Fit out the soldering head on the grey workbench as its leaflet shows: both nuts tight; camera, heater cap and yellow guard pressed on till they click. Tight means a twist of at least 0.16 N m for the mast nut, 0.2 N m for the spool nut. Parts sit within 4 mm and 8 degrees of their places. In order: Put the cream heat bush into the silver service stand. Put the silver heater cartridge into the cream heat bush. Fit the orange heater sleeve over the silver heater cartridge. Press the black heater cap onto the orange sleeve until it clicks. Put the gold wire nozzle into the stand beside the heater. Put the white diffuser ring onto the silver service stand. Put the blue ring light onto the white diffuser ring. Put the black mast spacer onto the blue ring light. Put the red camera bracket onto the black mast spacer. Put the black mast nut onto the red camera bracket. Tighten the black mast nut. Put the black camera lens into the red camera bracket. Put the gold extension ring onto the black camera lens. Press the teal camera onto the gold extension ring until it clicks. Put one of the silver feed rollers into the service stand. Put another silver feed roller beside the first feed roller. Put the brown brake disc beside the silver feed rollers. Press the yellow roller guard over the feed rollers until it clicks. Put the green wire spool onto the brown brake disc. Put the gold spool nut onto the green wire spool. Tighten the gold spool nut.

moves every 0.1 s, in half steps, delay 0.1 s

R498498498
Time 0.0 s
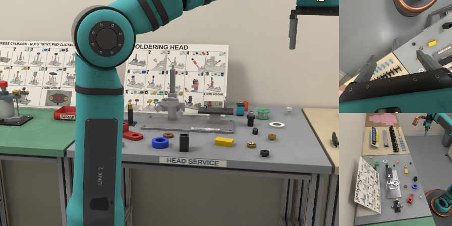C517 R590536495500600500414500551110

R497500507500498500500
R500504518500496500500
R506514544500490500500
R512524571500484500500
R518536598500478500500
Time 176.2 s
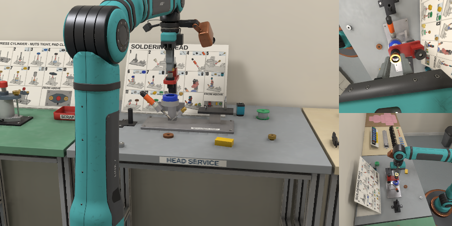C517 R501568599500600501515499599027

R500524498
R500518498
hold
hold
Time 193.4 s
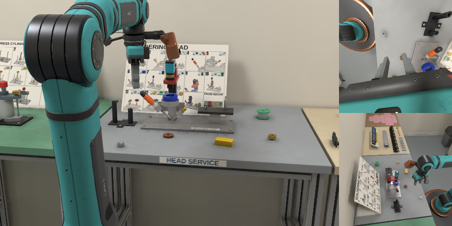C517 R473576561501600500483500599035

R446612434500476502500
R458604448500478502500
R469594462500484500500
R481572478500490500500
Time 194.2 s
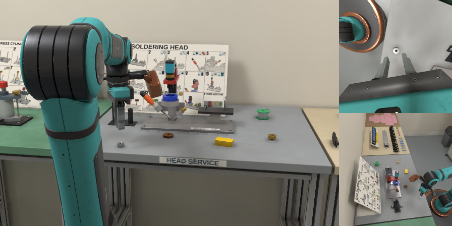C517 R462603549501600500467501594035

hold
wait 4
R502508498
R502520500
R502542502500500502500
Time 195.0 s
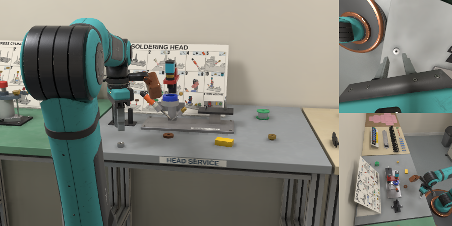C517 R462604549500600500467500594035

R503560503
R501566504
R500564500
R500548498
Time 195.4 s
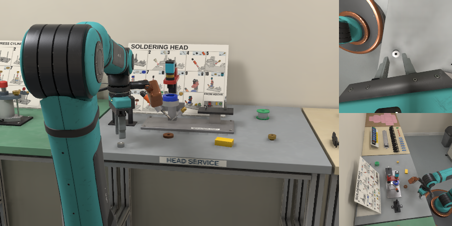C517 R462613549499600500467500594035

R500534498
hold
hold
hold
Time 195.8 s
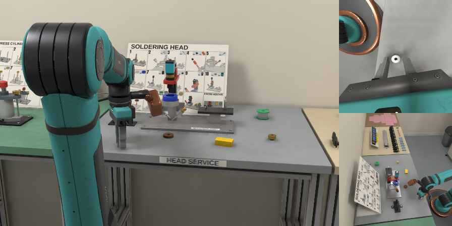C517 R462618549499600500467500594035

R500500498500500500464
hold
hold
hold
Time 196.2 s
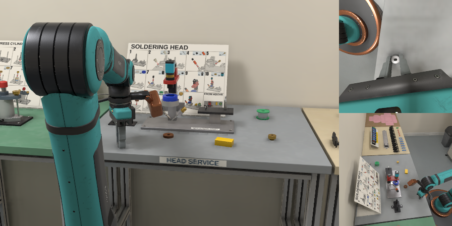C517 R462619549499600500467500594020

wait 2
R500486498
R504470499500498500500
R519442504502494500500
R540420512502490500500
R568408521500486500500
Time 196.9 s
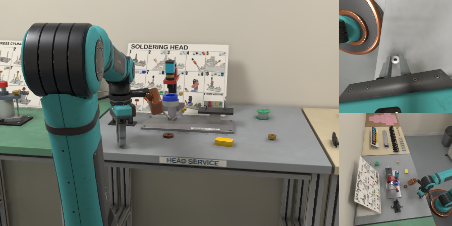C517 R463616549499600500466500594020

R591408533500484500500
R612414540500482498500
R621422546500482498500
R626430551500480498500
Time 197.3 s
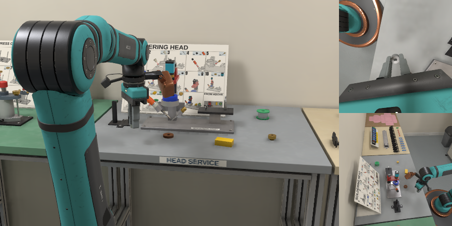C517 R475602554499600500459499591020

R628438557500480498500
R628444565500478498500
R627448572500478498500
R623454581500478498500
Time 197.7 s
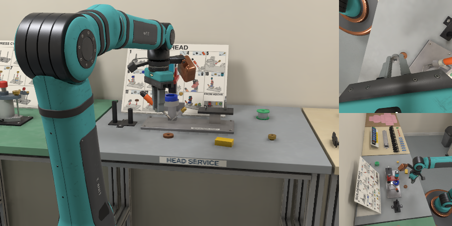C517 R494592562499600500449500586020

R620460588500478498500
R612470598502478498500
R608478605502480500500
R597490613502482500500
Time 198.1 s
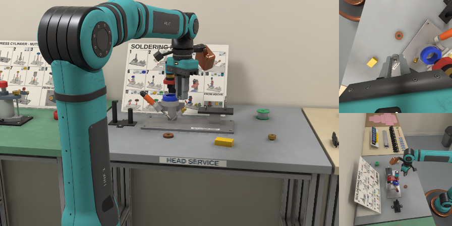C517 R515585578499600500438500578020

R589504619500484500500
R575522624500484498500
R564538621500486498500
R549554600502488500500
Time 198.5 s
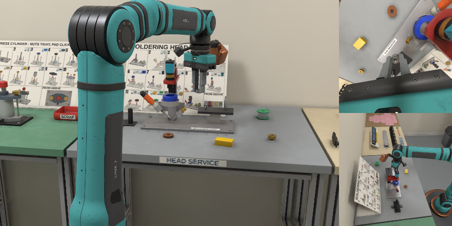C517 R529586596499600499431500573020

R533562573502492500500
R518558541
R508546517
R501526504
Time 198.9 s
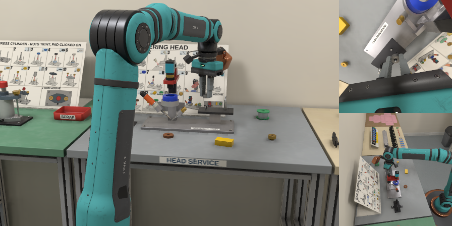C517 R534594607500600499428500569020

hold
hold
R500500498
hold
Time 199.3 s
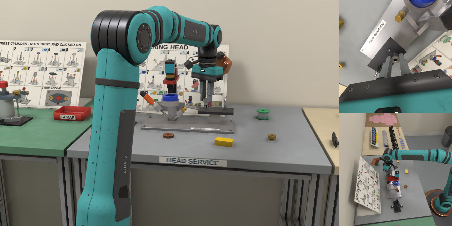C517 R534598608500600500428500569020

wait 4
R500500500
R498504500
R498512500
R498518500
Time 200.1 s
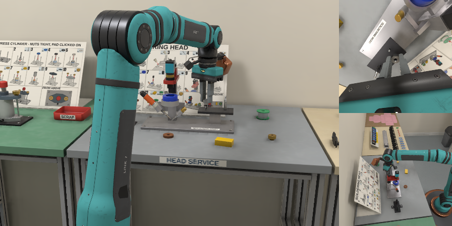C517 R534599608500600500428500569020

R500522500
R500522498
R500520498
R500514498502500498500
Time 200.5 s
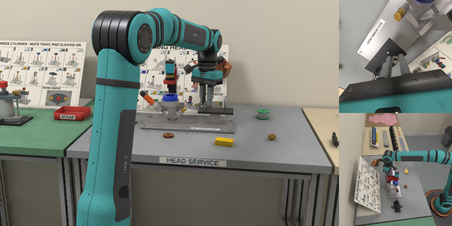C517 R534602608500600500428500569020

R500508498
hold
R500500498
hold
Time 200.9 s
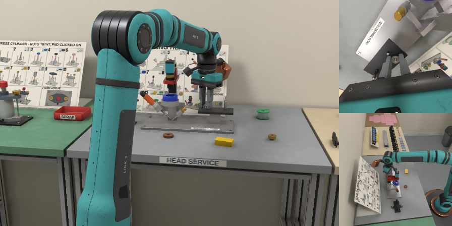C517 R534604608501600500428500569020

hold
R500500498500500500510
R500500498500500500509
hold
hold
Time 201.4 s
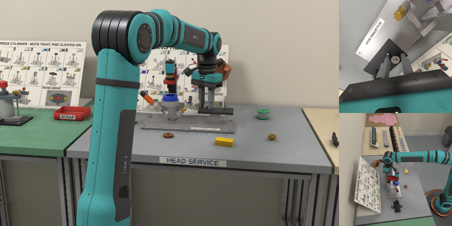C517 R534604608501600500428500569029

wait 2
R500484498
R500468500
R507444503500506500500
R521424510500512500500
R549416526500522500500
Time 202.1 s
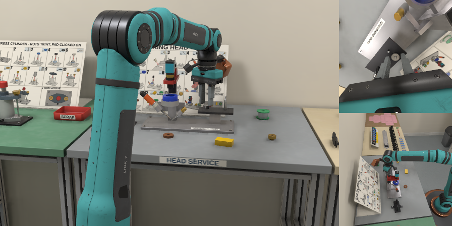C517 R535598609501600500429500571029

R578420544500530502500
R603440559500536502500
R620460569500540500507
R629480571500544500500
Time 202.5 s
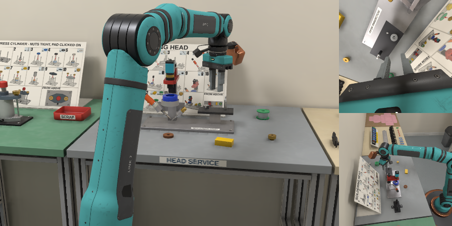C517 R546588615500600500440500580029

R632494575500544500500
R634502574500546500500
R634510576500546500500
R634516576500544498500
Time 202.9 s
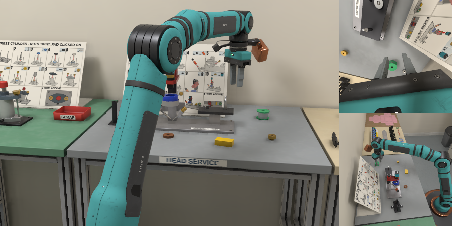C517 R566587627500600500461500592036

R632524575500544498500
R629536571500544498500
R620550567500542500500
R599562556500538500500
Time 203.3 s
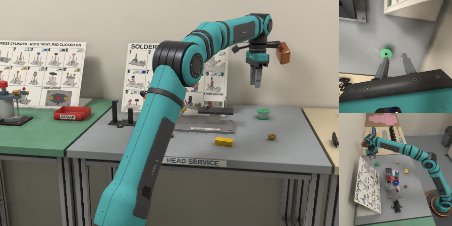C517 R587591638500600500484500599036

R575570542500530500500
R547562526
R523548513502510498500
hold
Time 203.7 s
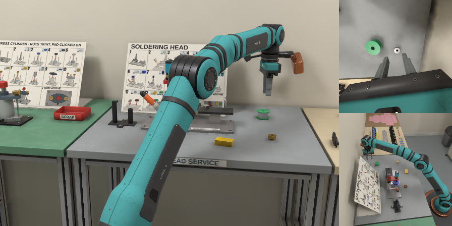C517 R599601645499600500499500600036

R502512500
hold
R500500500500500500500
hold
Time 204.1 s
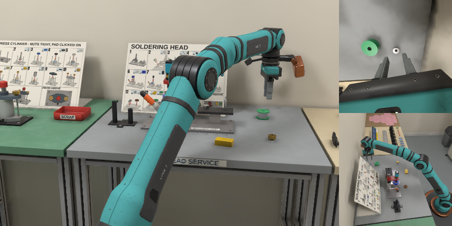C517 R599604645500600500500500600036

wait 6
R496496499
hold
hold
R496506501
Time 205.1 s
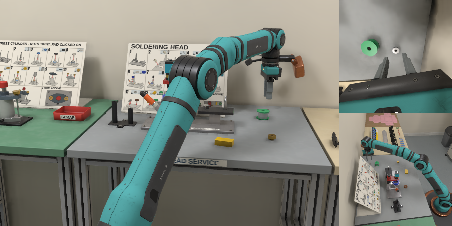C517 R599604646500600500500500600036

R498520500
R498542500
R498558500500502500500
R498566500
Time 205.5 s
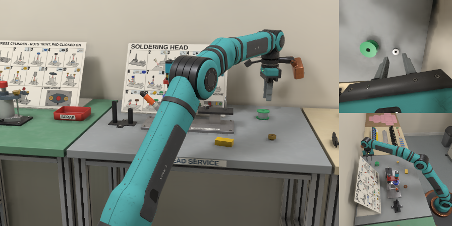C517 R599606646500600500500500600036

R498560500
R498546498
R498532498
hold
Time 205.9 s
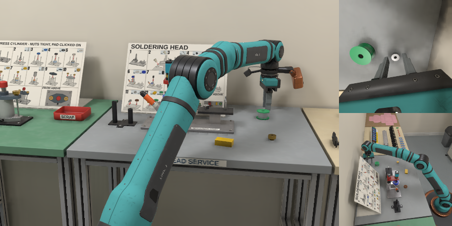C517 R599617646500600500501500600036

hold
hold
R498498498500500500464
hold
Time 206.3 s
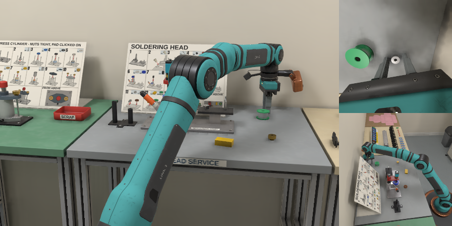C517 R599619646500600500501500600036

hold
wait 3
R498486498500498500500
R498470498500494500500
R488444492500484500500
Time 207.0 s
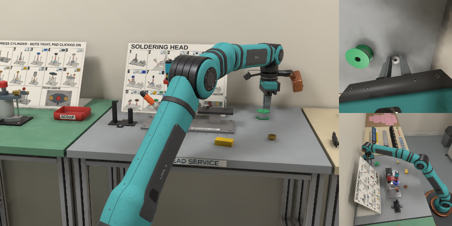C517 R599618646500600500501500600021

R476422483500474500500
R457406471500462500500
R442400460502454500500
R427406451500450500500
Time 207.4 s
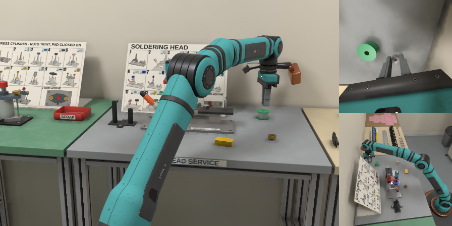C517 R597609644500600500490500600021

R420414446500450500500
R415426443500450500500
R413434442500450500500
R411442440500448500500
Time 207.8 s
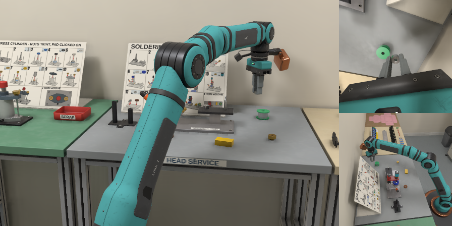C517 R585596637500600500464500593021

R408448439500448500500
R406454437500448500500
R405458435500450502500
R403464436500450502500
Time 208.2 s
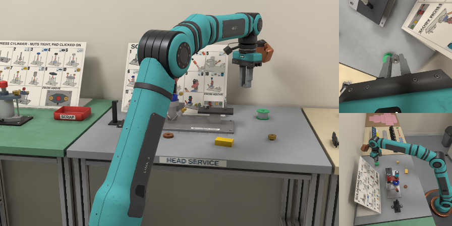C517 R570587627500600500437500578021

R401470434500450502500
R399478433500448500500
R398486431500448500500
R401498432500448500500
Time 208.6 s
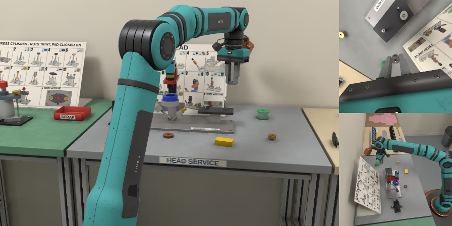C517 R555583617500600500418500558021

R404512438500450500500
R413528442500450500500
R421542448500452502500
R437556457498458502500
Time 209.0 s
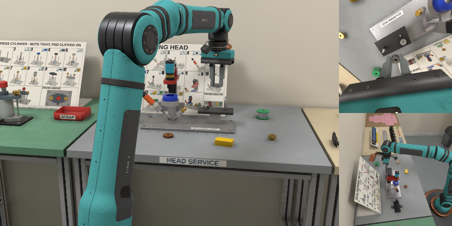C517 R542584608500600500407500536021

R454566467498468502500
R473562479500480500500
R485548489500490500500
R495528495
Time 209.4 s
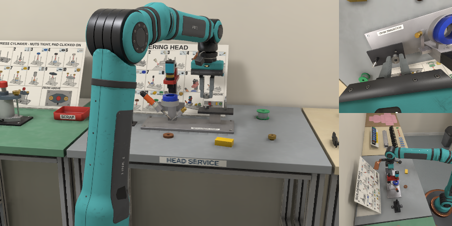C517 R533595603500600500401500516021

hold
hold
hold
hold
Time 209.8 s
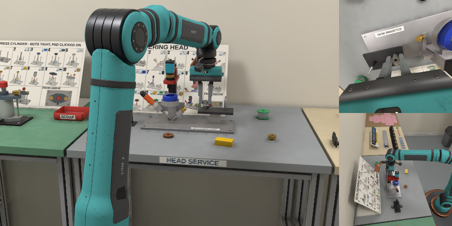C517 R533598602500600500401500516021

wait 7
R503500495
R503504495502500500500
R503512495
R501516496
R500522498
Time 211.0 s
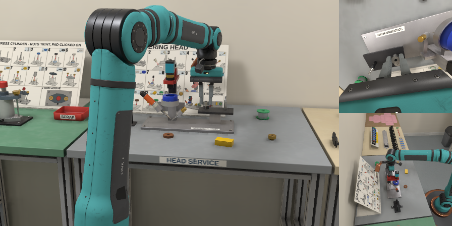C517 R533599602500600500401500516021

R500524498
R500522498
R500516498
R500508498
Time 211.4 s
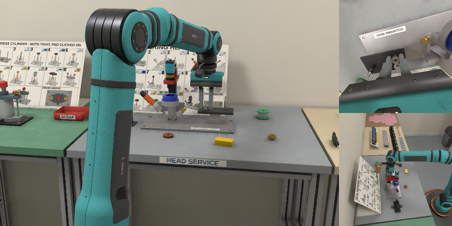C517 R533603602500600500401500516021

hold
hold
hold
R500500498500500500510
R500500498500500500508
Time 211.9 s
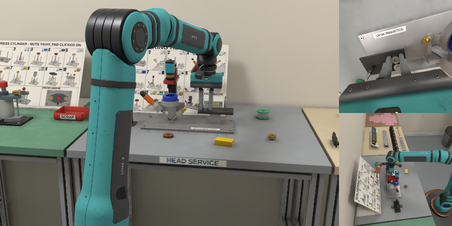C517 R533604602500600501401500516021

hold
hold
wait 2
R500484498
R500466498500498500500
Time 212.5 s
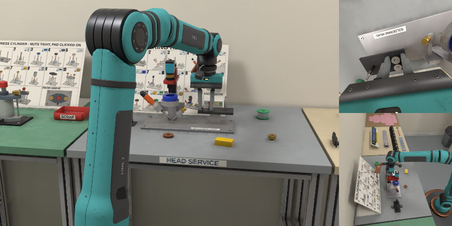C517 R533604602500600500401500516029

R495434495500488500500
R489404488500478500500
R474382477500464500500
R461374466500456500511
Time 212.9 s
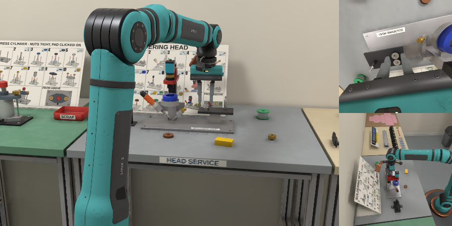C517 R533594601500600500400500509029

R446384453500450500500
R436402445500448500520
R428426436500448500500
R421450432500448500500
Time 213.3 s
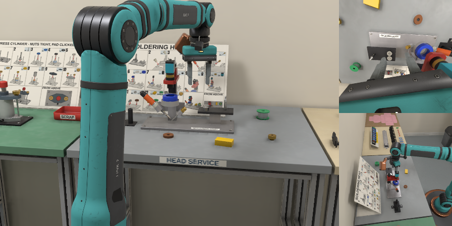C517 R523576593500600501402500479050

R416480427500448500500
R415508423498446500500
R419542424498446500500
R426572428498446500500
